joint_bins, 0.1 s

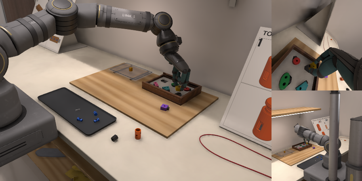R joints -17 75 -69 59 30 69 77, 561 -229 814, 0 0 -100, -26 -97 0, 10, tips 13 23 104, 13 53 105, 6 38 52. Torso joints 456. Base. Camera -45 -607 1165, 64 61 -47, 70 -72 1

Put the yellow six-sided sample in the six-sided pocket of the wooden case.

128 129 129 128 128 127 129 0 128 128 128 128 128 128 128 128 128 128 128 128 128
